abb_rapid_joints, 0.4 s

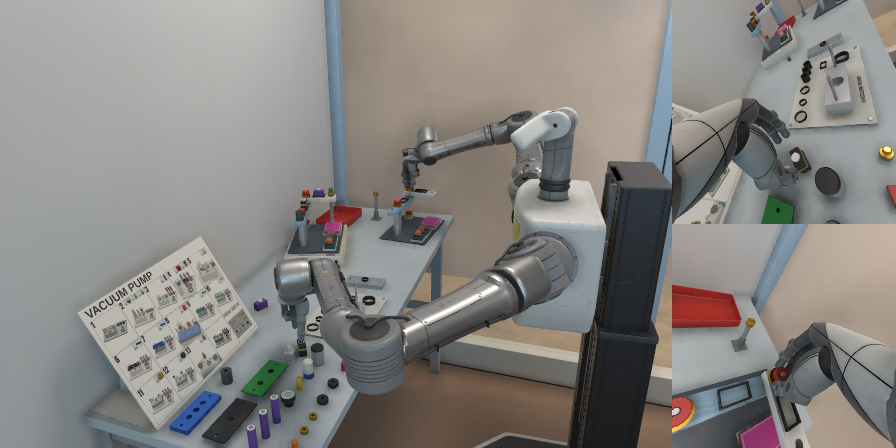R joints 73 109 -89 98 68 -55 75, 527 -755 947, 2 1 -100, 56 -83 1, 18, tips 16 35 134, 26 68 135, 6 69 135, -11 43 68. L joints 62 65 -60 114 84 -53 1, 628 180 851, 0 0 -100, -50 87 0, 48, tips 13 -19 134, 26 -84 135, 7 -83 135, -11 -43 72. Torso joints 597. Base. Camera 145 1240 1583, 31 -88 -36, -95 -31 -5
T_ROB_R: MoveAbsJ [72.9,108.6,-89.5,98.2,68.1,-55.1,75.5], vmax, fine, tool0;
T_ROB_R: g_MoveTo 17.9;
T_ROB_R: Set_thumb [16.0,34.5,133.6];
T_ROB_R: Set_index [25.7,67.9,134.6];
T_ROB_R: Set_middle [6.2,69.4,135.1];
T_ROB_R: Set_ring [-10.7,43.2,68.1];
T_ROB_L: MoveAbsJ [61.6,65.1,-60.1,114.4,84.0,-52.7,0.9], vmax, fine, tool0;
T_ROB_L: g_MoveTo 48.3;
T_ROB_L: Set_thumb [13.4,-18.8,133.6];
T_ROB_L: Set_index [25.6,-83.5,134.9];
T_ROB_L: Set_middle [6.5,-82.9,135.0];
T_ROB_L: Set_ring [-10.9,-43.5,71.8];
Set_torso [596.7];
Set_base [0.0,0.0,0.0];

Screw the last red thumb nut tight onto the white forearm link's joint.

T_ROB_R: MoveAbsJ [78.0,102.4,-91.9,95.1,67.5,-75.5,100.6], vmax, fine, tool0;
T_ROB_R: g_MoveTo 3.1;
T_ROB_R: Set_thumb [18.0,62.5,122.6];
T_ROB_R: Set_index [23.6,54.6,130.6];
T_ROB_R: Set_middle [6.0,53.8,128.2];
T_ROB_R: Set_ring [-10.7,44.3,63.0];
T_ROB_L: MoveAbsJ [61.5,65.2,-60.2,114.5,83.9,-52.6,0.9], vmax, fine, tool0;
T_ROB_L: Set_thumb [13.4,-19.1,133.7];
T_ROB_L: Set_ring [-10.9,-42.8,71.2];
Set_torso [597.5];
